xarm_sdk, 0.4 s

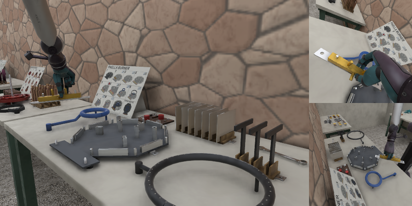R 492 68 1001, 0 0 -100, 65 76 0, 18, tips 16 31 124, 24 64 125, 6 64 125, -10 43 56, -22 42 51. Base. Camera 54 -980 1189, 67 71 -22, 73 -69 -2
arm.set_servo_cartesian([492.2, 68.4, 1001.3, 179.9, 0.0, 139.5])
arm.set_gripper_position(163)
arm.move_thumb(15.6, 31.0, 123.6)
arm.move_index(24.2, 64.2, 125.3)
arm.move_middle(6.4, 64.5, 124.7)
arm.move_ring(-10.0, 43.4, 55.8)
arm.move_little(-21.8, 41.5, 51.3)
base.move(0.0, 0.0, 0.0)

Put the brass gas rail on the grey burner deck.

arm.set_servo_cartesian([444.9, -53.6, 963.1, 180.3, 0.0, 116.7])
arm.set_gripper_position(34)
arm.move_thumb(17.4, 55.3, 114.4)
arm.move_index(21.5, 51.1, 120.1)
arm.move_middle(6.0, 52.5, 120.2)
arm.move_ring(-10.2, 43.7, 55.6)
arm.move_little(-21.1, 40.7, 52.2)
